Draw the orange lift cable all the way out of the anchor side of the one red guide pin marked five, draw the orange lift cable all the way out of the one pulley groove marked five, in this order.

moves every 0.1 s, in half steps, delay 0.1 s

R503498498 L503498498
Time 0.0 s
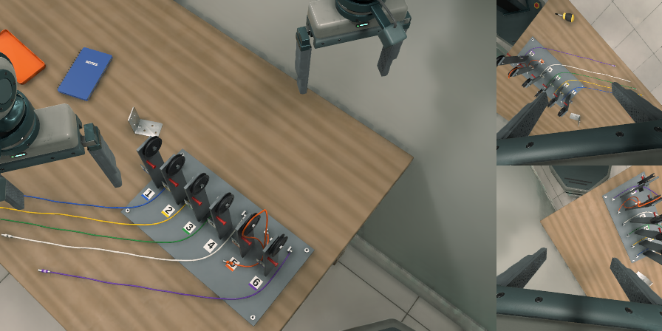C565 R530679372500600500403500478128e589556345 L427666318500600500403500477128e415577236

Re508514514
Re526526531
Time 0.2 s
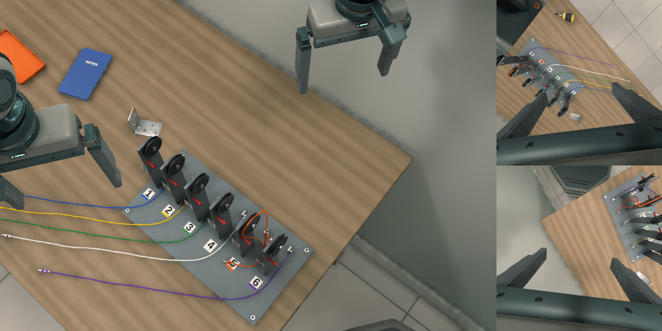C565 R530679372500600500403500478128e589556345 L427666318500600500403500477128e415577236

Re540540546
Re550550554 L503496498
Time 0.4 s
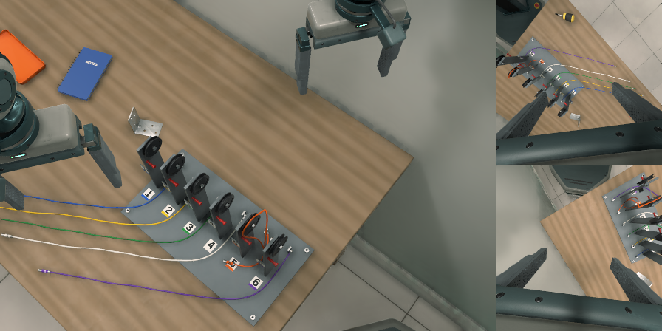C565 R530679372500600500403500478128e593558348 L427666318500600500403500477128e415577236

Re551558555
R504498502
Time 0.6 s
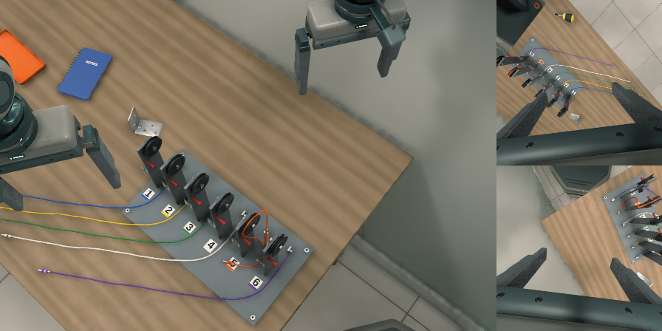C565 R530679371500600500403500478128e593558348 L427666318500600500403500477128e415577236

L504498500
hold
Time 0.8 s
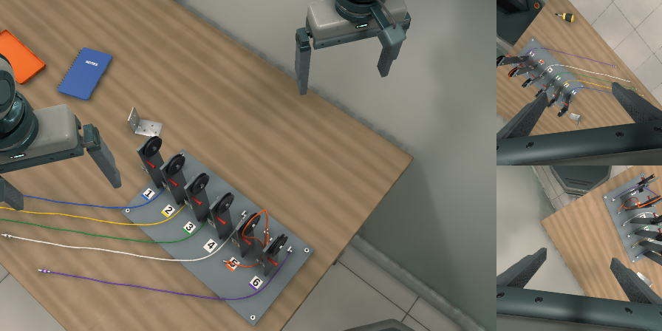C565 R530679372500600500403500478128e593558348 L427666318500600500403500478128e416577237

R504498500
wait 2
Re480496487
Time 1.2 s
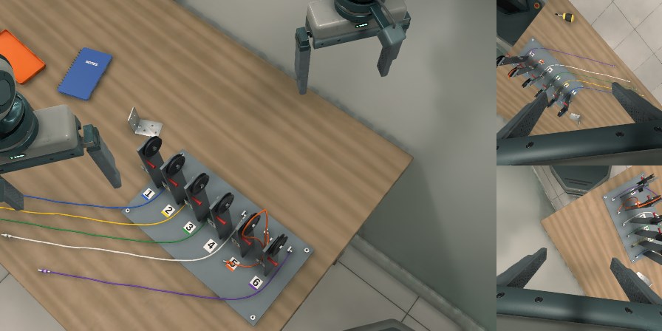C565 R530679372500600500403500478128e593558348 L427666318500600500403500478128e416577237

Re469488477
hold
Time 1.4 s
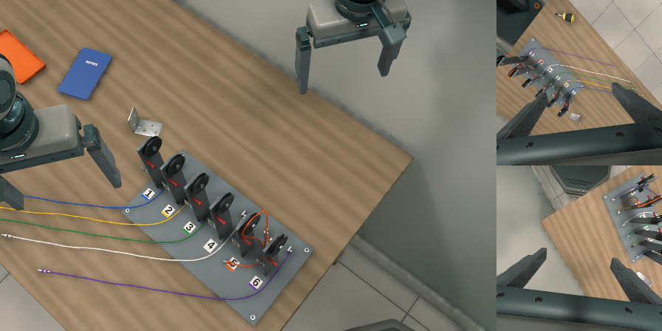C565 R530679372500600500402500478128e591557347 L427666318500600500403500478128e416577236

hold
L501498497
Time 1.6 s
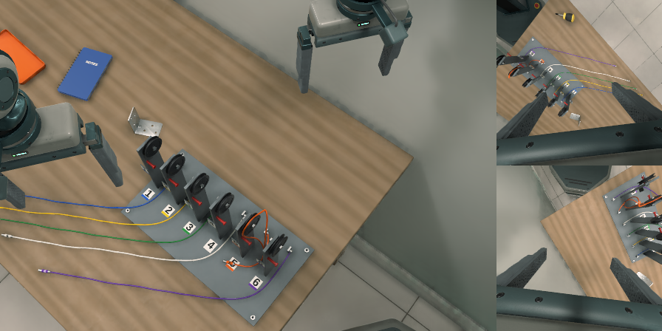C565 R530679372500600500402500478128e590556345 L427666318500600500403500478128e415577236

R503498498
hold
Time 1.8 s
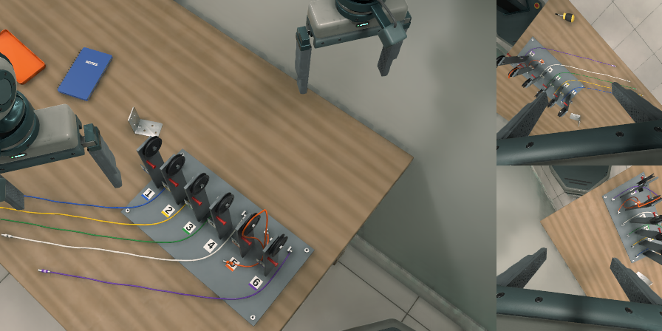C565 R530679372500600500403500478128e590556345 L427666318500600500403500477128e415577236

R504498500
hold
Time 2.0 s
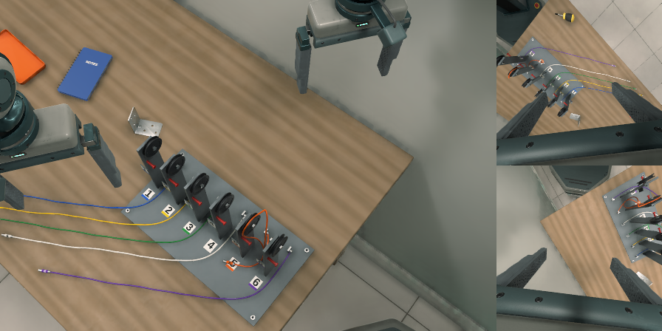C565 R530679372500600500403500478128e590556345 L427666318500600500403500477128e415577237

L502498496
R502500496 L502498496
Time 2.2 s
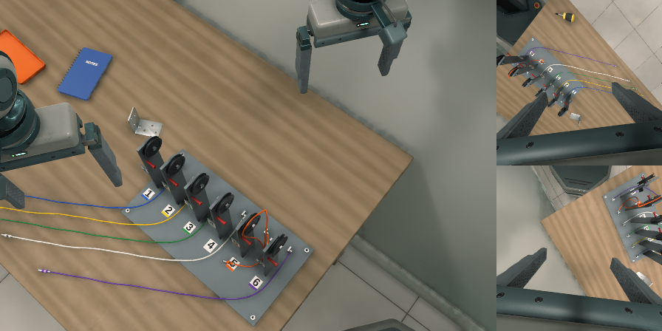C565 R530679372500600500403500478128e590556345 L427666318500600500403500478128e415577237

R499504491499502498500
R496512482498504497500
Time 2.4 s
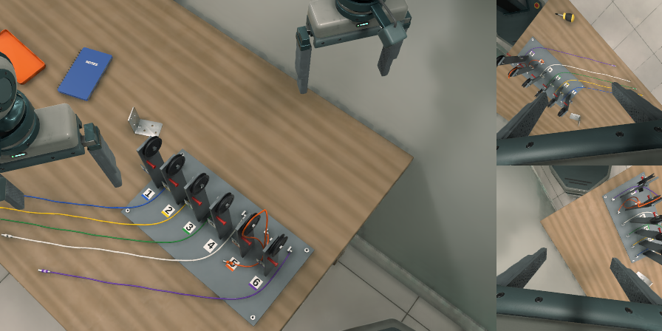C565 R530679372500600500402500478128e590556345 L427666318500600500403500478128e415577236

R488520470497508495500e480532510
R481530458494510494500e480544517
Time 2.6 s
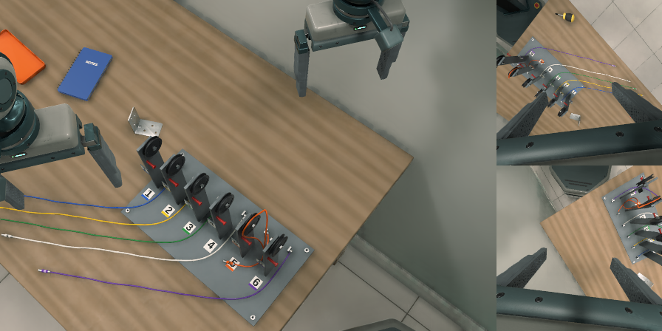C565 R529681370502600499402502480128e588558345 L427666318500600500403500478128e415577237

R474538448493514493500e481560526
R470544436492518491500e474570526
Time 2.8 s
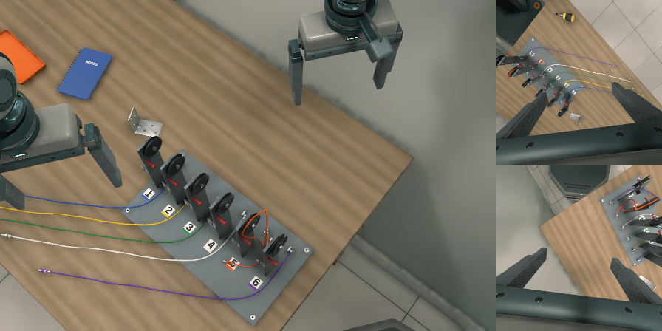C565 R527684366504600497401503483128e587561347 L427666318500600500403500478128e415577237

R464548428493522488500e472580527
R459550424495526489500e467590526
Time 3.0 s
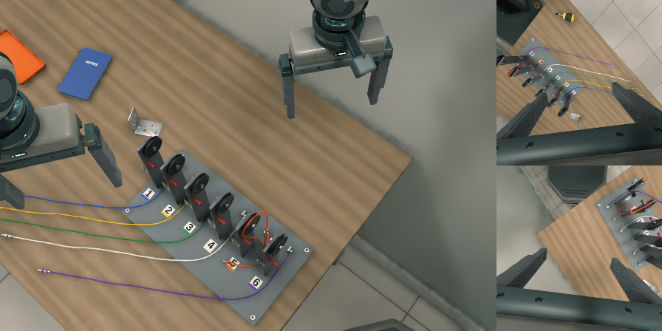C565 R524688360507600494401506489128e584567349 L427666318500600500403500478128e415577237

R455548420497530488500e465598524
R452546419498534489500e468600520
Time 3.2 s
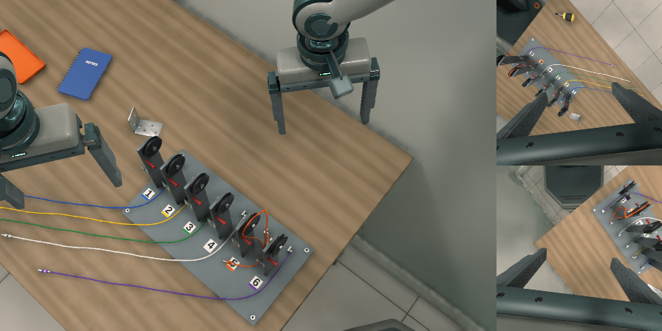C565 R520693354510599492401510497128e582575351 L427666318500600500403500478128e415577237

R451542422499538491500e468604517
R449538426502540492500e471608514
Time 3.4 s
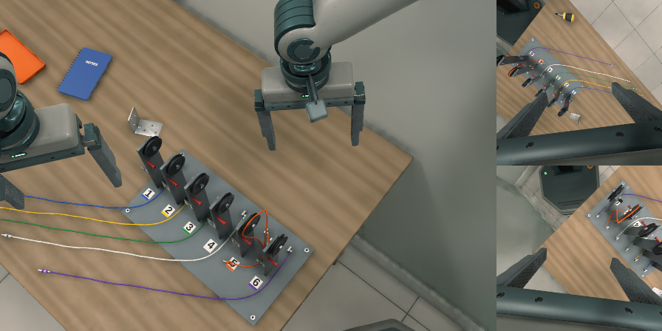C565 R516696347513599491401513508128e579583352 L427666318500600500403500477128e415577236

R449534430503542493500e470610509
R450530435506544494500e474608504
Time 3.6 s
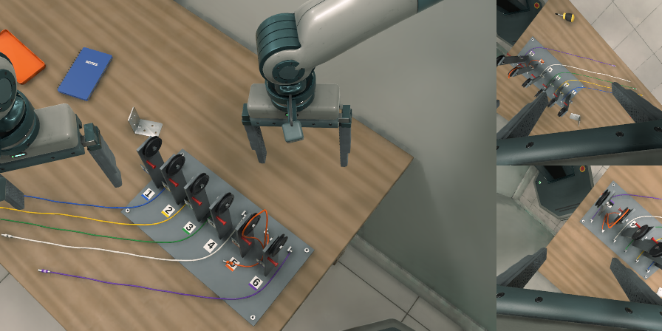C565 R511699341514598490403516519128e577592353 L427666318500600500403500478128e416577237

R452524443507546496500e477604500
R457518449508546497500e479594497
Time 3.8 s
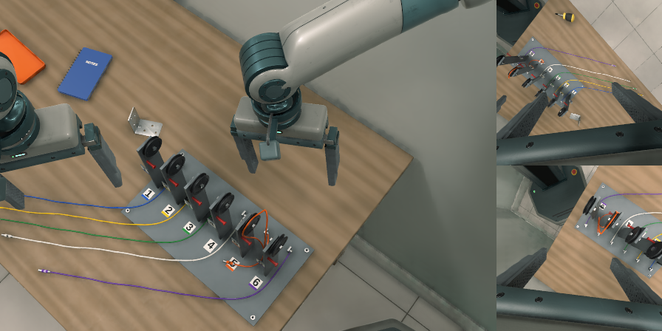C565 R507702336514598490407517532128e575600354 L427666318500600500403500478128e416577237

R461514456506544499500e479582492
R468512464506540499500e482574490 Le499502503
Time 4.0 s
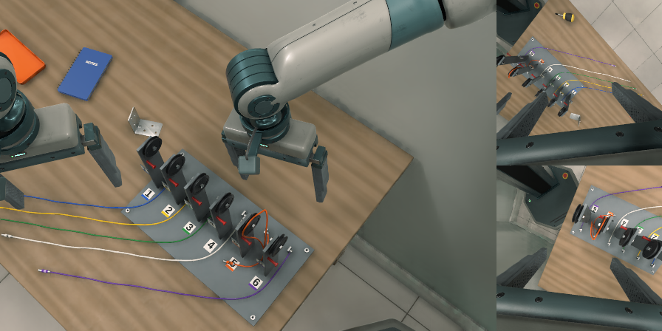C565 R503703332514599490412517545128e573607353 L427666318500600500403500478128e415577237

R473508472504536500500e485564491 Le499502503
R479506478504530500500e486552490
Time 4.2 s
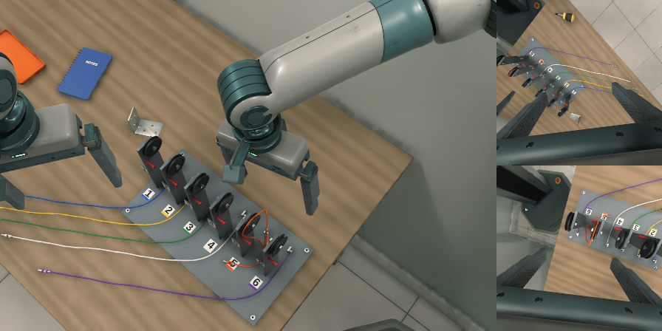C565 R500704330513599490418517554128e572613353 L427666318500600500403500478128e415577236

R485504483503522501500e490540492
R493502488503514501500e494528494
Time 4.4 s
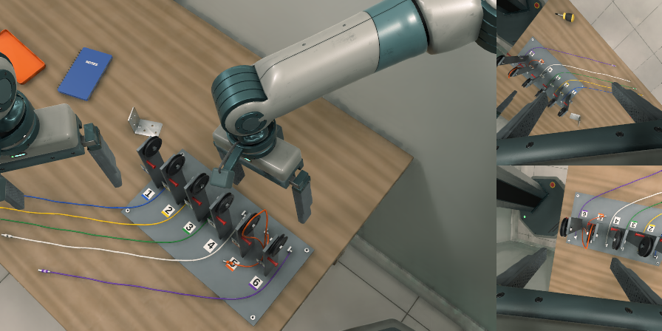C565 R499705329513599490422516561128e571616352 L427666318500600500403500478128e415576237

hold
hold
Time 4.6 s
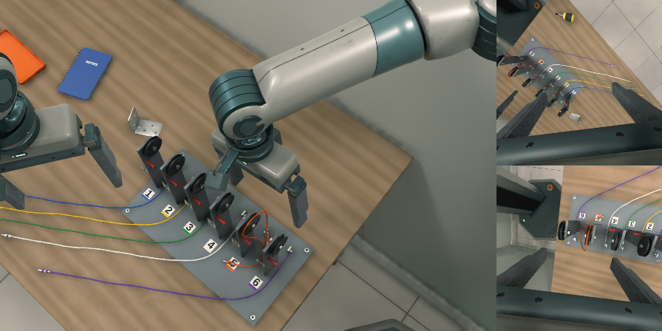C565 R498705328512599490424516563128e571618352 L427666318500600500403500478128e416577236

hold
R503498498500500500500
hold
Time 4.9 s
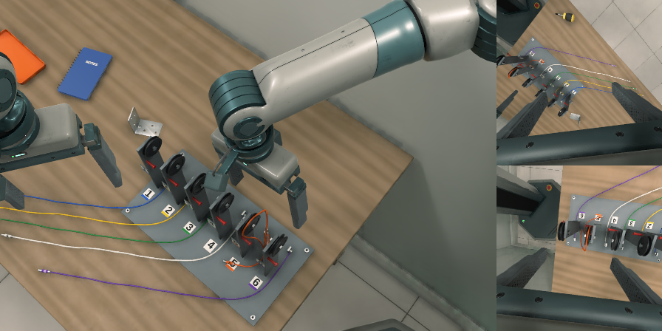C565 R498705328512599490424516563128e571618352 L427666318500600500403500478128e416577236

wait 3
R505496497
hold
hold
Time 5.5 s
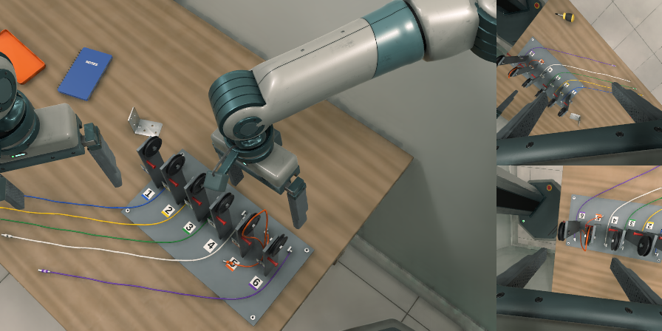C565 R498705328512599490424516563128e571618352 L427666318500600500403500478128e416577236

hold
R503512498500500500460
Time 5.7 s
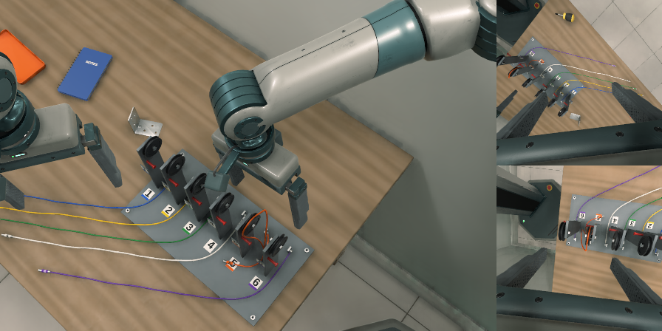C565 R498705328512599490424516563128e572618352 L427666318500600500403500478128e416577236

R502530499500500500460
R501560497500500500460
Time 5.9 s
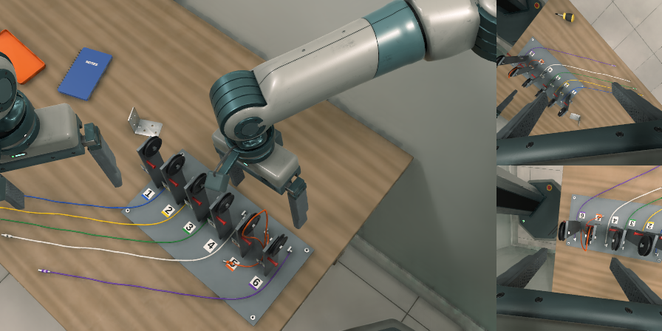C565 R498707328512599490424516563095e571619352 L427666318500600500403500478128e416577236

R499580498500500500460
R501580497500500500460
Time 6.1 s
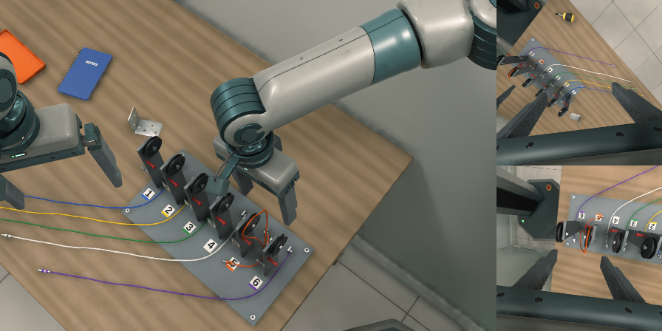C565 R498713328512599490424516563057e571623351 L427666318500600500403500478128e416577236

R501566497501500502479
R502546499
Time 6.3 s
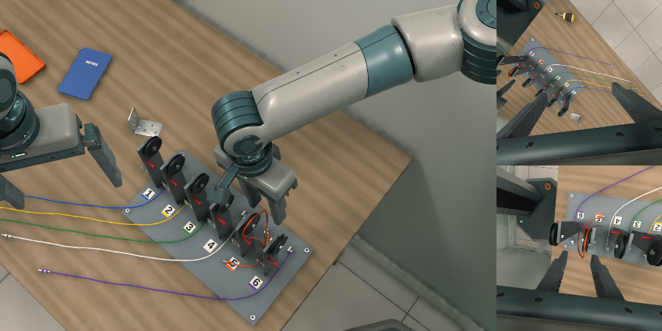C565 R498719328512599489424516563036e570628350 L427666318500600500403500478128e416577236

R503530498e492516491
hold
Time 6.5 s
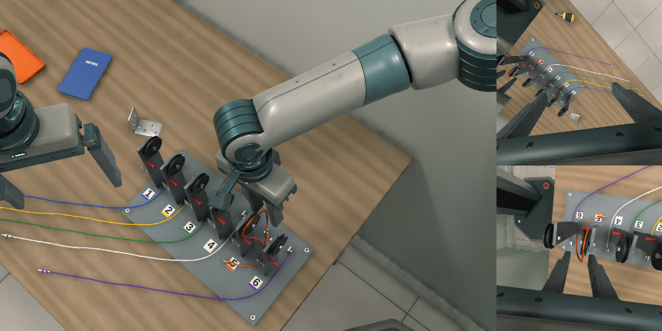C565 R498723328512599490424516563036e570630349 L427666318500600500403500478128e416577236

hold
R501500497
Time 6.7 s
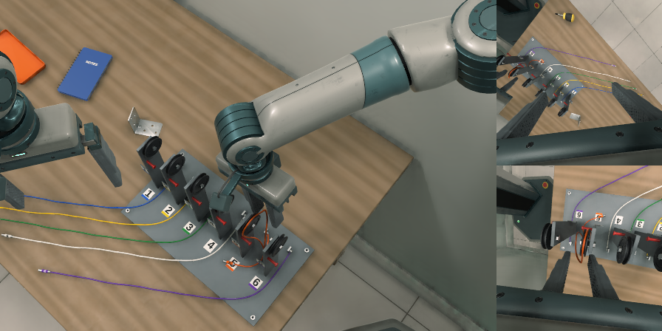C565 R498723328512599490424516563036e570629349 L427666318500600500403500478128e415577237

R501498497500500500464
hold
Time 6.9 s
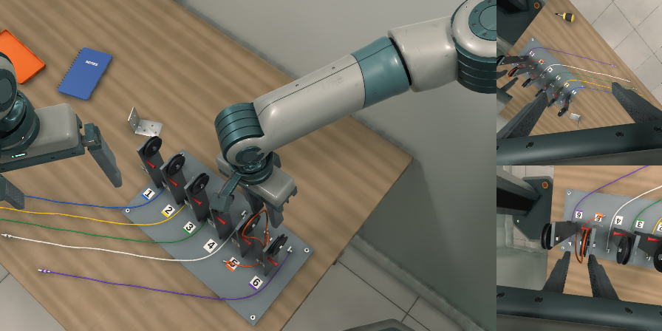C565 R498724328512599490424516563018e570629349 L427666318500600500403500478128e415577237

R503498498
hold
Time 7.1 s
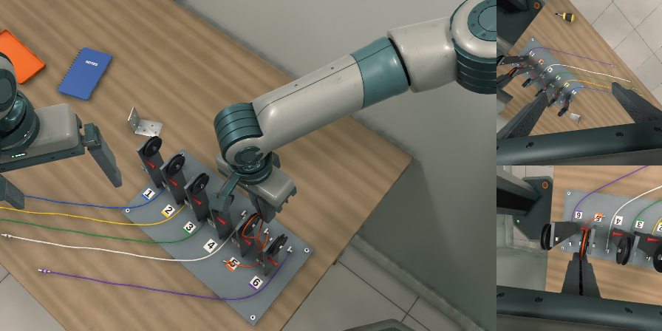C565 R498724328512599490424516563002e569629349 L427666318500600500403500478128e415577237

R506500501
R513504513503500498500
